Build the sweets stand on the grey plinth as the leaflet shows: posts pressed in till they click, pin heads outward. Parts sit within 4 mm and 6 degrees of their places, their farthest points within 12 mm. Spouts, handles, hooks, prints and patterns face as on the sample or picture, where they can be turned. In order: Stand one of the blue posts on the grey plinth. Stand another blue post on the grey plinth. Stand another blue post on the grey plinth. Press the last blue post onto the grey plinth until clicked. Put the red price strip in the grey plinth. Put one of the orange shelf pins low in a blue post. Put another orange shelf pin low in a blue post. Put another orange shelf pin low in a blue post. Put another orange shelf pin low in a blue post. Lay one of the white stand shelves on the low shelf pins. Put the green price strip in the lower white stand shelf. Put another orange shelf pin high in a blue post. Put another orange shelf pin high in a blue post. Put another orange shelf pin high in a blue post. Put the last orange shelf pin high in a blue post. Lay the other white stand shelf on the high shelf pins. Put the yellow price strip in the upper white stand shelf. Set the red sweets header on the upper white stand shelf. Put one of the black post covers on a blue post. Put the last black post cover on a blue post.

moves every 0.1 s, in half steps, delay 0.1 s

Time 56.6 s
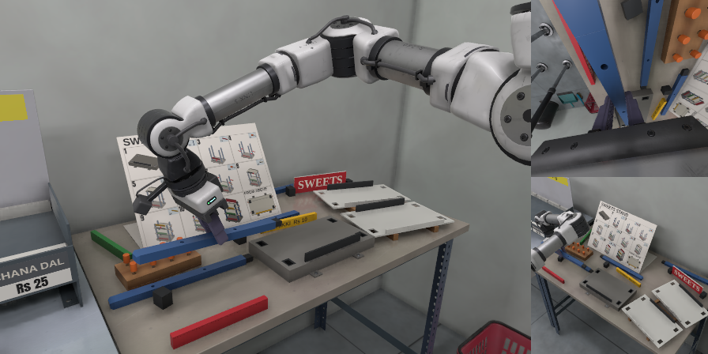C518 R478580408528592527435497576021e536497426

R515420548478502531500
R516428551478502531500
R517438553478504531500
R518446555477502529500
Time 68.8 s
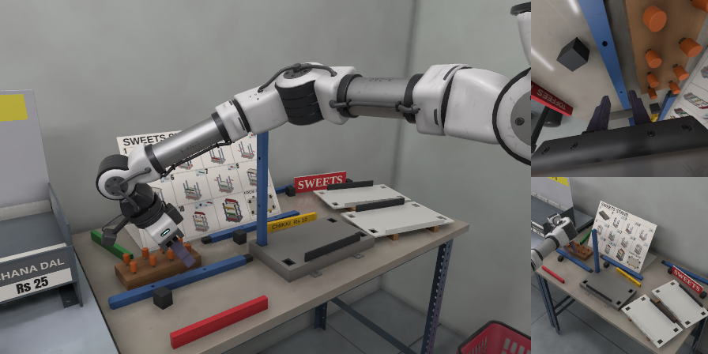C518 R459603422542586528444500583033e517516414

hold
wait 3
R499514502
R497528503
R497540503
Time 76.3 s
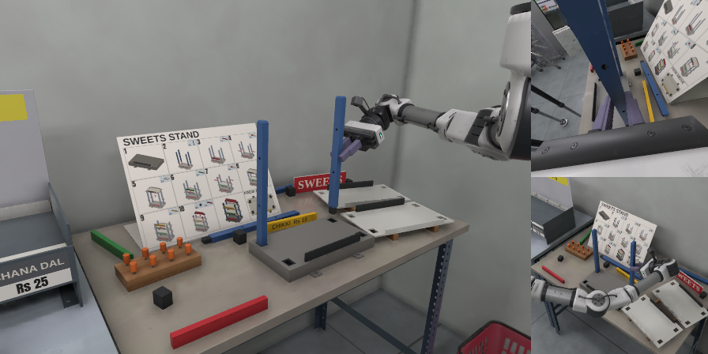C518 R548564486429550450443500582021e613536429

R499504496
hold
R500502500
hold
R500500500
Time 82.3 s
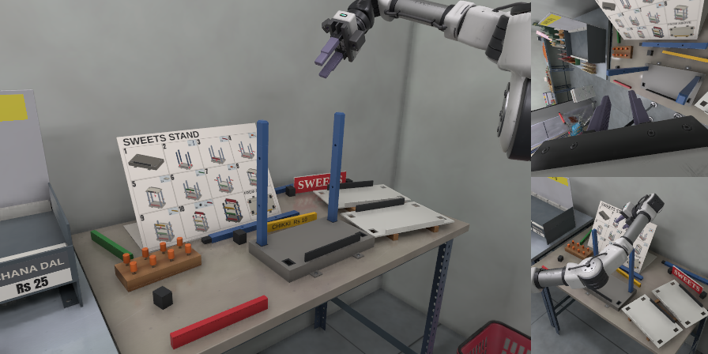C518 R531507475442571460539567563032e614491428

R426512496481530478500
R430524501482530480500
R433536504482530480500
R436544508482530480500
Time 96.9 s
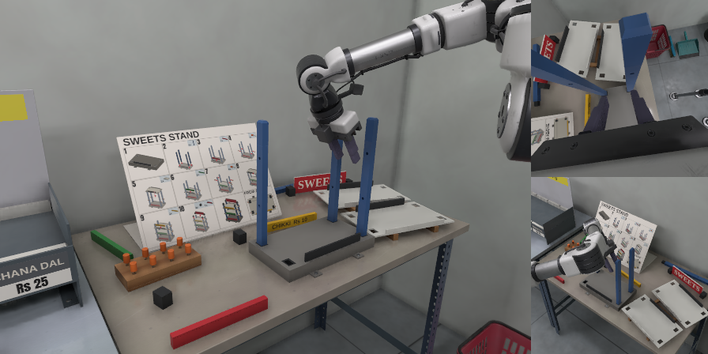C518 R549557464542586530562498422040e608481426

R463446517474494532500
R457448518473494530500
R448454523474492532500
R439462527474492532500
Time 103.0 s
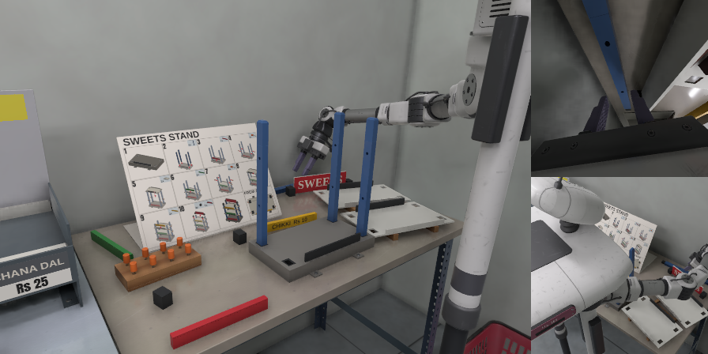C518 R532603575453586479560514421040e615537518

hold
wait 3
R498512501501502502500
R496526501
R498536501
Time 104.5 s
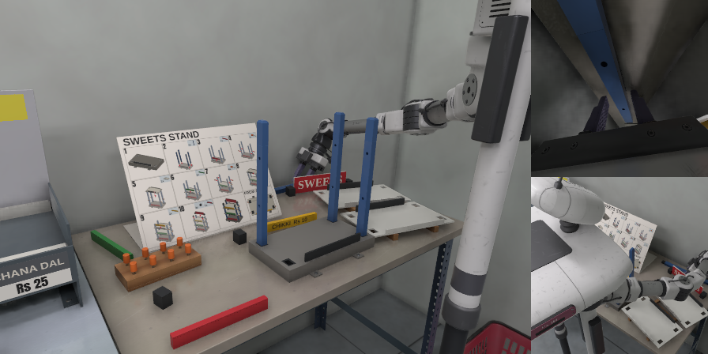C518 R532614575453586480559514421040e612542517

hold
hold
hold
hold
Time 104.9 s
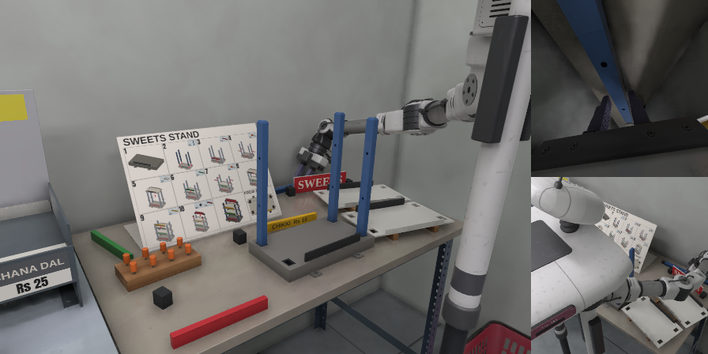C518 R532614575453586480559514421024e612542517

hold
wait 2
R500482500
R500458500
R504426499
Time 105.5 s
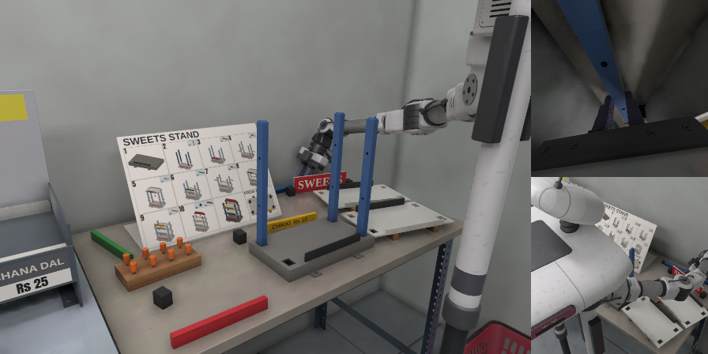C518 R532613575453586480559514421021e612541517

R509408493
R517392487
R524388481
R533388476
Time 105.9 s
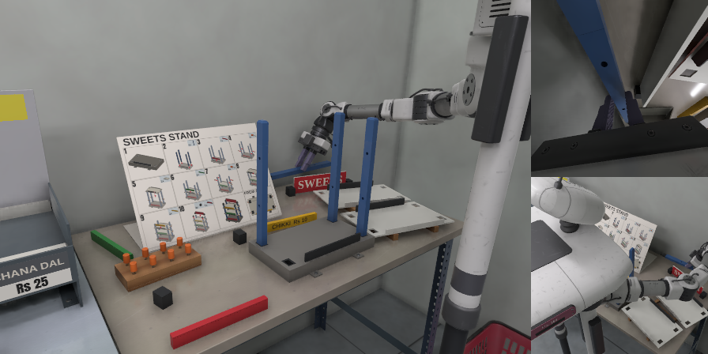C518 R533598575453586480559515421021e620533519

R538392473499500498500
R544402471501500489500
R546416471507502479500
R544434473510504470500e528428494
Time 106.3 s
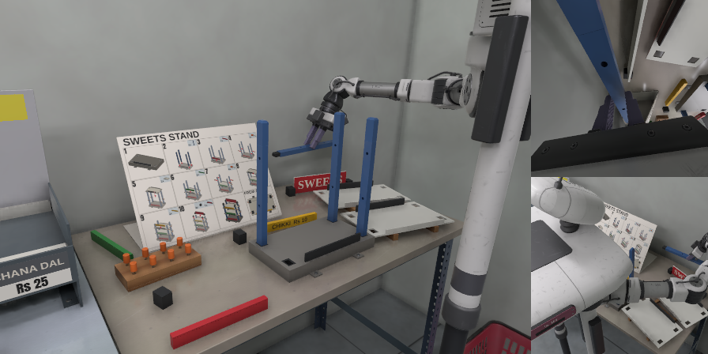C518 R540573569455587481559514421021e632521518

R544450477513504463500e513428494
R542458480512506461500e501432496
R543460482513506463500
R541468482514506467500
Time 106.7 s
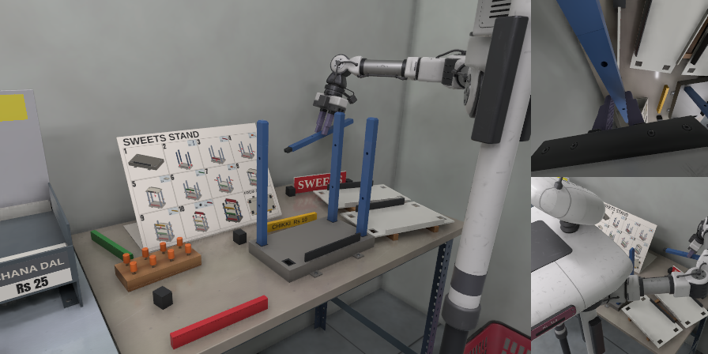C518 R549562564476596490559506419021e636507517

R537474483511504472500
R527482486508504477500
R518488491504502484500
R509492495
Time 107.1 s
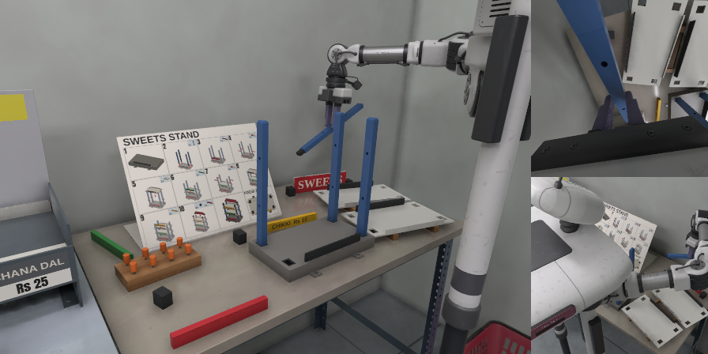C518 R557556560496600498557501418021e636496515

R504496499501500498500
hold
R500500500
hold
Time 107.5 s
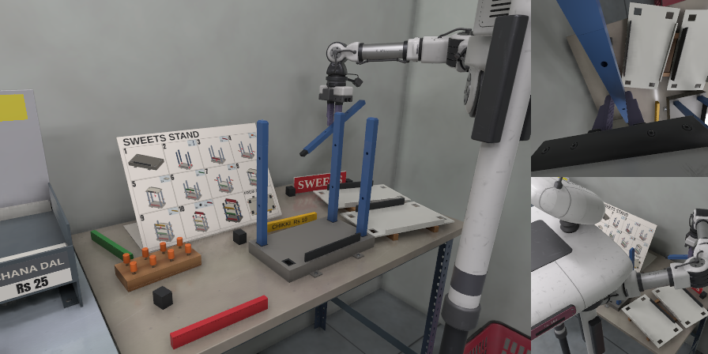C518 R558555560499600499556500417021e636495515

B499501500
B498504501
B495508502
B493512504
B490516505
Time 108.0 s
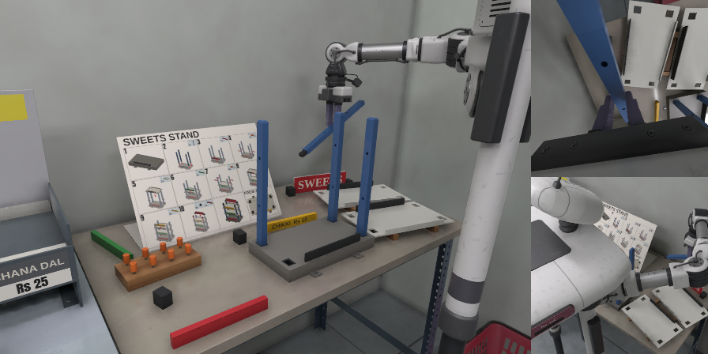C518 R556555559499600499556500417021e634495514

B488520506
B486524507
B484528509
B482531510
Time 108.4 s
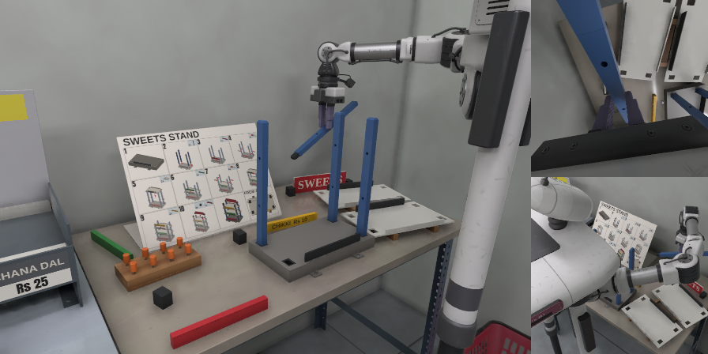C518 R548555550499600499558500418021e627495507

B480534510
B478537511
B476540512
B475542513
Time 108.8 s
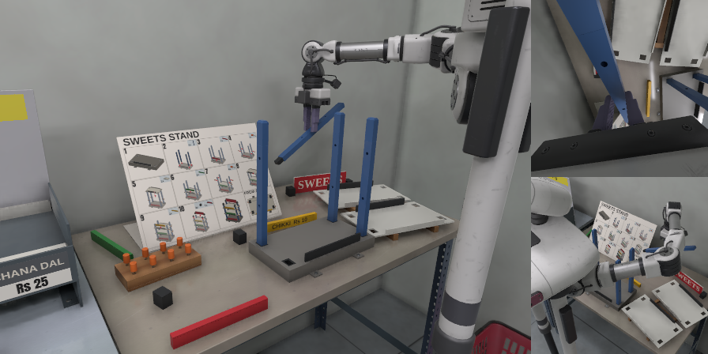C518 R534555535499600499560500420021e614495494

B474543513
B473545514
B472546514
B472547514
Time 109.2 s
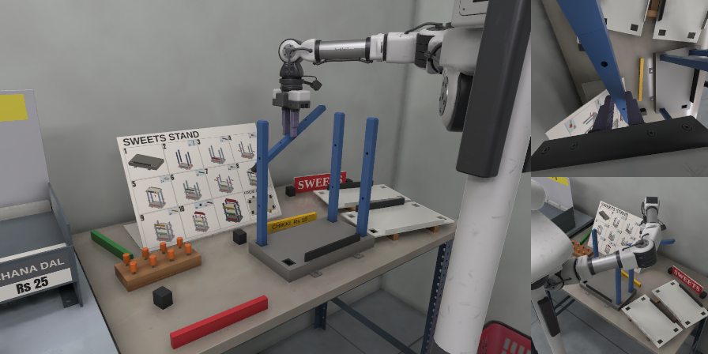C518 R518555517499600499563500422021e597495476

B472547514
B472547515
B472547515
B473546514
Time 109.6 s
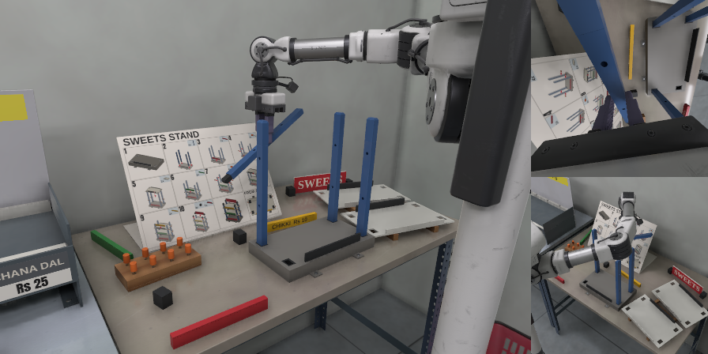C518 R497555491499600499566500425021e580495457

B473545513
B474544513
B475542513
B477539512
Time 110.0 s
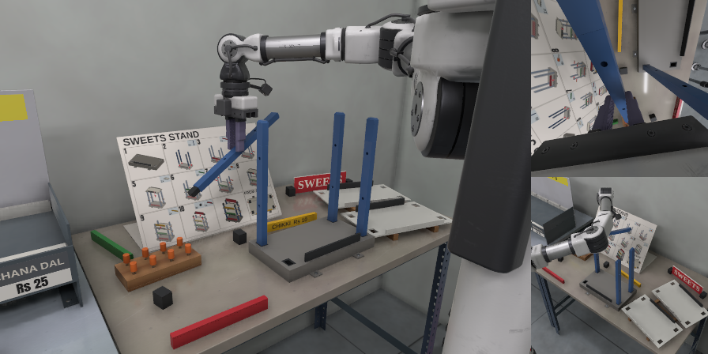C518 R482555471500600499569500427021e565495437

B478536511
B480534510
B482531510
B484528509
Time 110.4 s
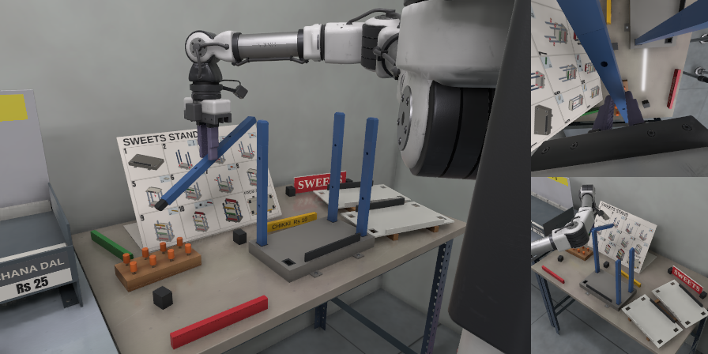C518 R467555449500600499571500430021e552495421

B486524507
B488520506
B491516505
B493512504
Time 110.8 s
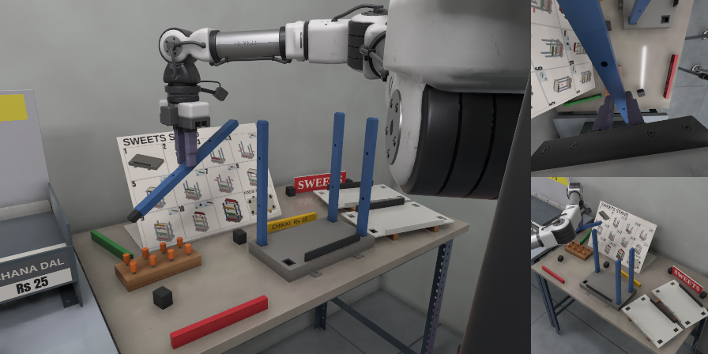C518 R458555436500600499573500431021e544495410

B496507502
B498503501
hold
hold
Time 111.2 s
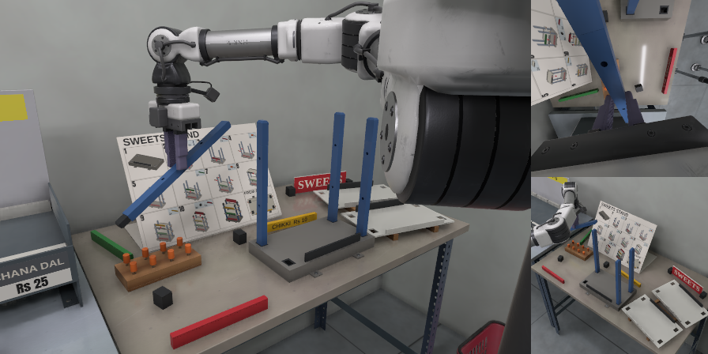C518 R455555432500600499573500432021e541495406

hold
hold
R510494497505502495500
R524490495509502489500
R538484494514504482500
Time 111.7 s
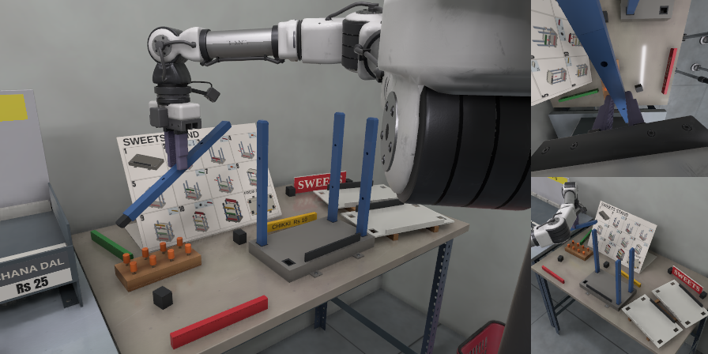C518 R456555432501600500573499432021e541494406

R549484490516504477500
R557484488521506471500
R563488489523506471500
R568492491525508470500
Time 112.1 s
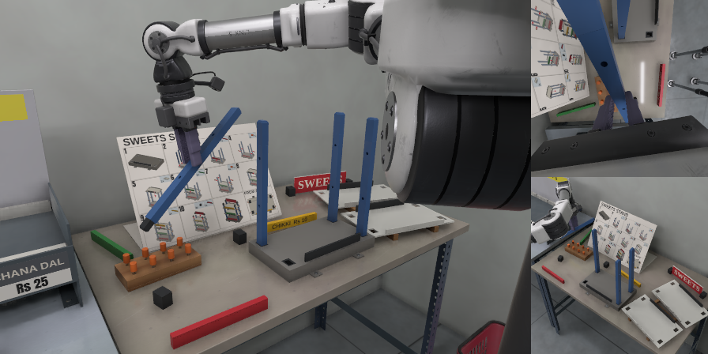C518 R465552430516598511571496429021e543486403

R571498493525508470500
R571504493525506470500
R571508495525506470500
R570510497525506470500e507506502
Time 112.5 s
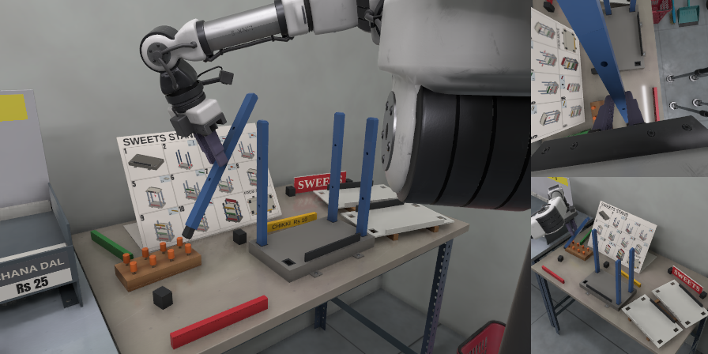C518 R479552428537589526566495425021e544478400

R570514499525506472500e508520508
R569518502525506472500
R571520503525506472500
R570522505528506474500
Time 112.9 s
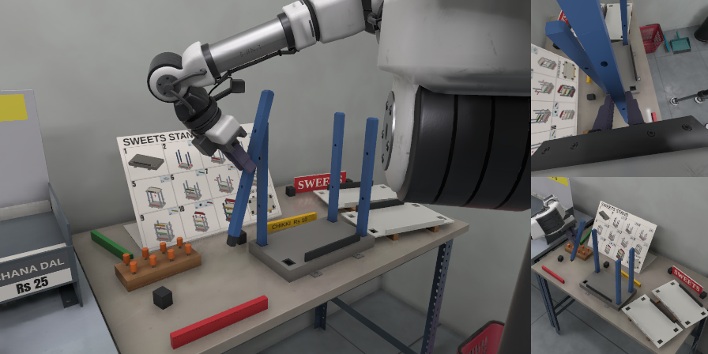C518 R493555427554574539562496422021e545479400

R568526506526506474500
R562530506523504477500
R555532503516502483500
R540528503510502491500
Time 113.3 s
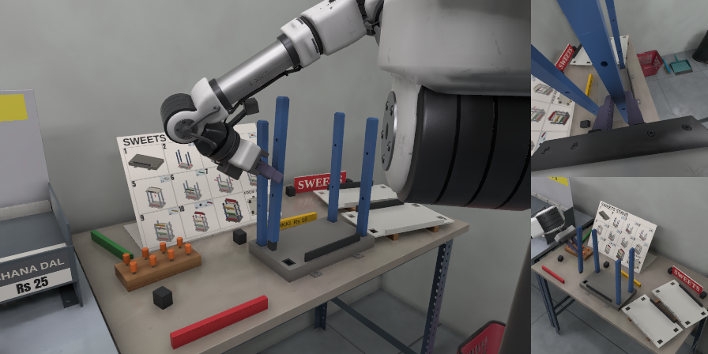C518 R507560428568555548558499419021e544480401

R525522501505502496500
R511514501
R504508499
R500502500
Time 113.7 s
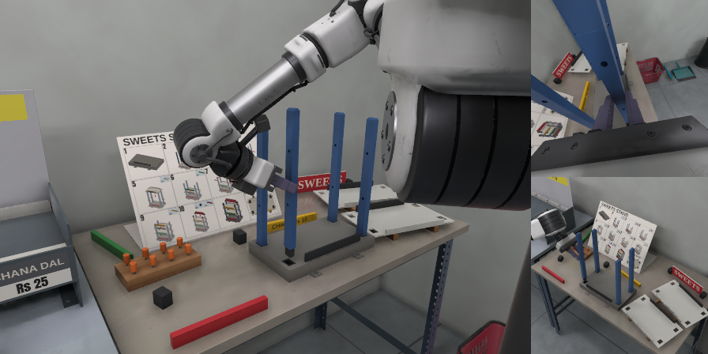C518 R513565429571550550558501418021e544482402

hold
hold
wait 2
R498510501
R498522501
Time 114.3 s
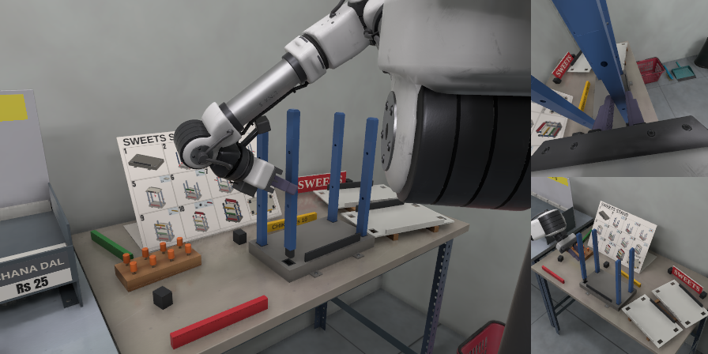C518 R513565429571550550558500418021e544483402

R498528501501500502500
R500528500
R500528500
R500528500
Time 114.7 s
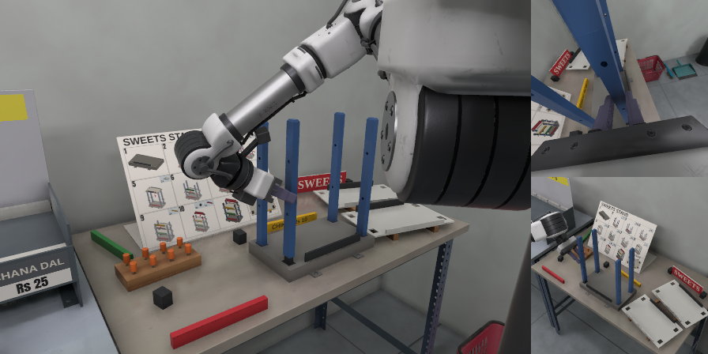C518 R513570429570550550557501418021e544486403

R500526500
R502522501
R502522501500498500500
R503528503
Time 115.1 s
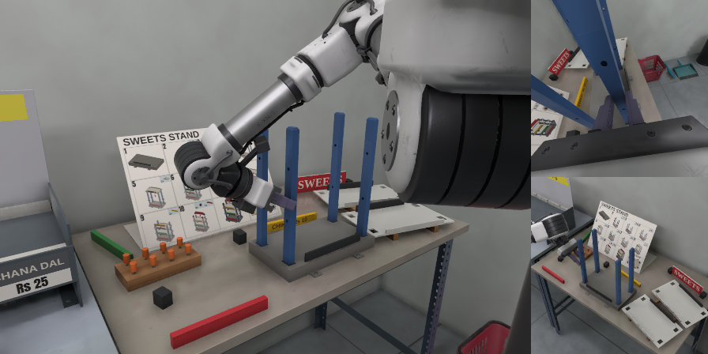C518 R513574429571549551558501418021e542489404

R502530501
R502526501
R501506502
R498488501
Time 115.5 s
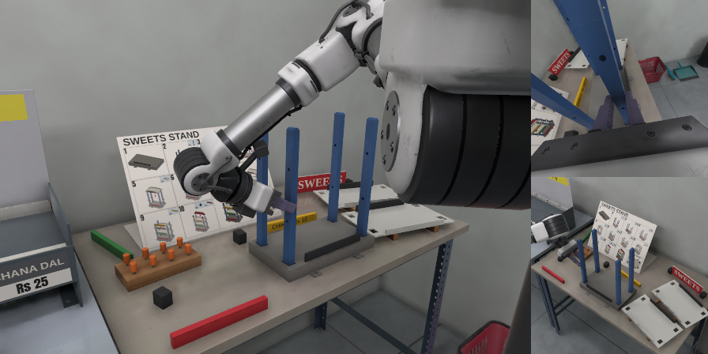C518 R513575429571548551558501418021e541491405

R498486501
R500484500501500502500
hold
hold
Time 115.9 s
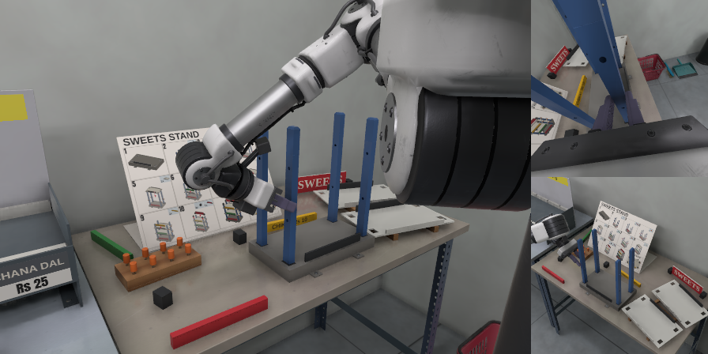C518 R513574429570551550558501418021e543489404

hold
R498508501
R500512500
R500520500
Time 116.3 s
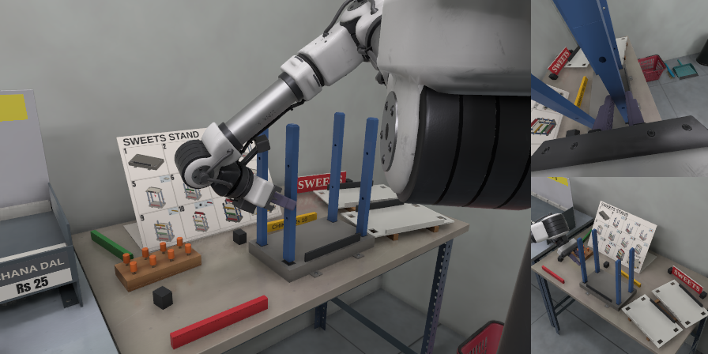C518 R513574429570550550558501418021e542489404

R502524501
R502528501
R505534503
R503536503
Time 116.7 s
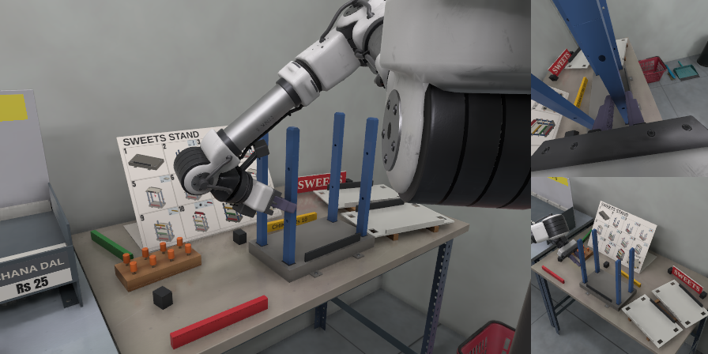C518 R513575429571547551558501418022e541491405

R503528503
R500498500
R498480501
R498476499
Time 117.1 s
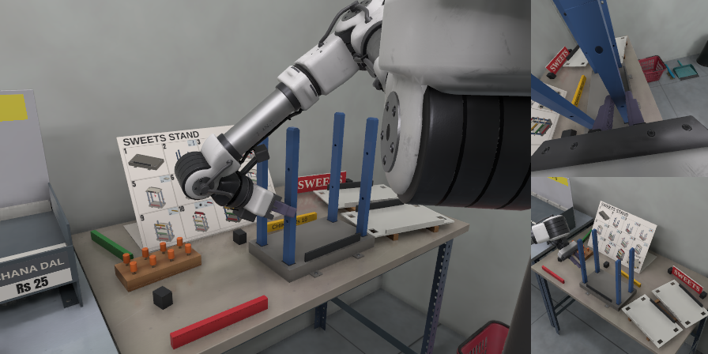C518 R513577429571549551558500419021e541492405

hold
hold
hold
hold
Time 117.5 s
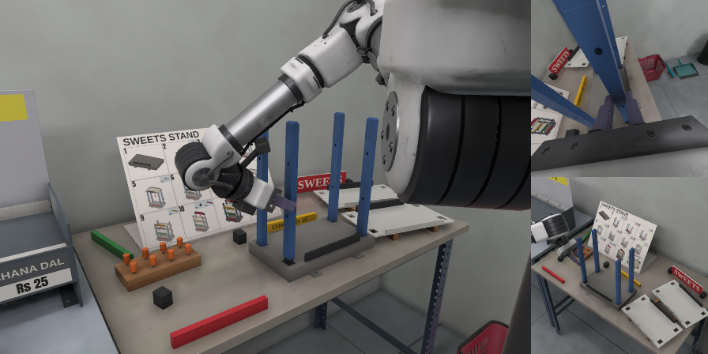C518 R513574429570550551558501419021e542489404

hold
R500502500
R500508500
R500512500
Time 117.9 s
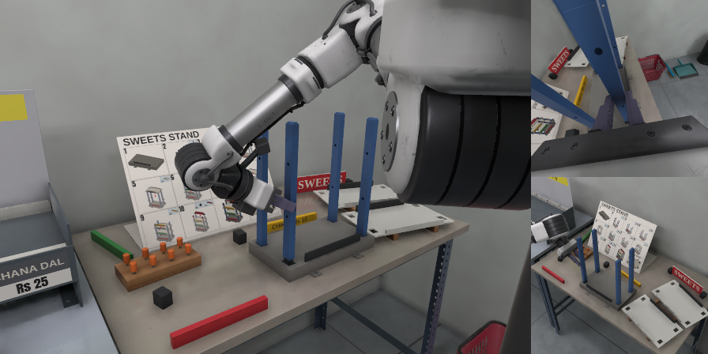C518 R513575429570550551558501418021e542489404

R500516500
R501520502
R502524501
R503528503
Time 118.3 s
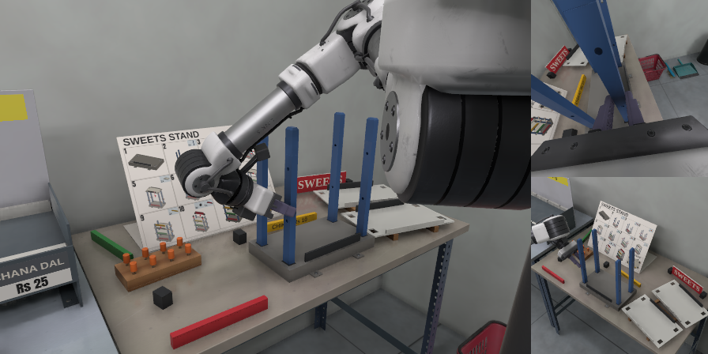C518 R513577429571549551558501418021e541492405

R503536503
R503536503
R503524503
R501498502
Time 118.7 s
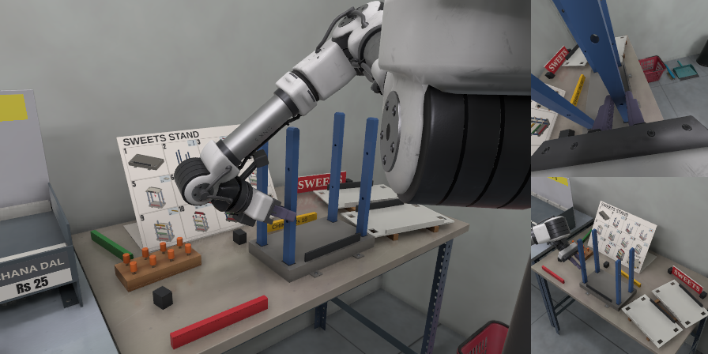C518 R513580429572548551558501418021e540494406

R498480501
R498476499
hold
hold
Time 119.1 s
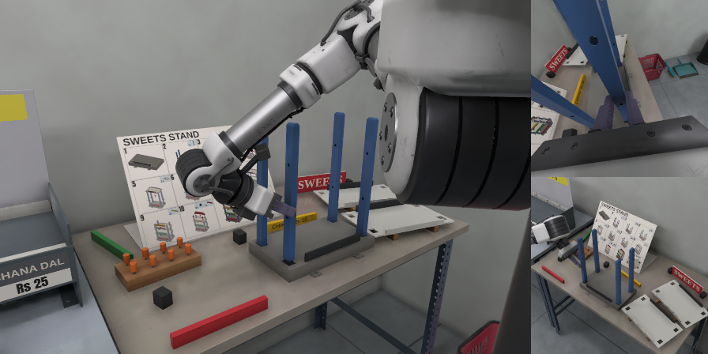C518 R513577429570550550558501418021e542491405

hold
hold
hold
R500504500
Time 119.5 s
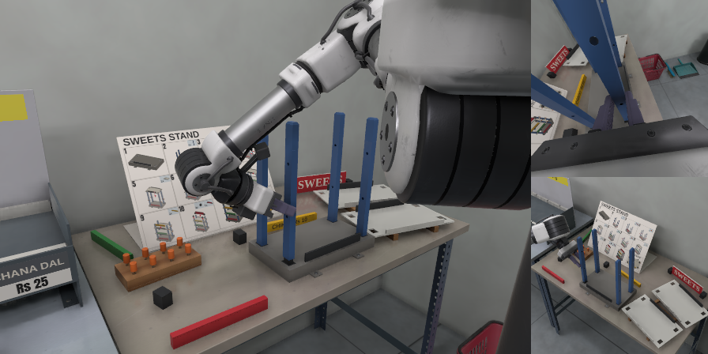C518 R513577429570550551558501418021e542491405

R500508500
R500512500
R500514500
R501520502
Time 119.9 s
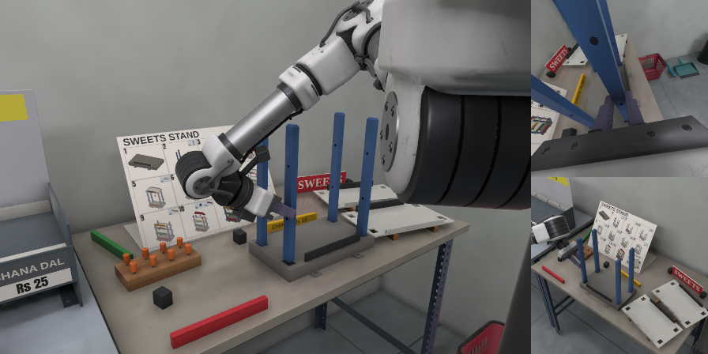C518 R513578429570550551558501418021e541492405

R502524501
R502528501
R505536503
R503538503
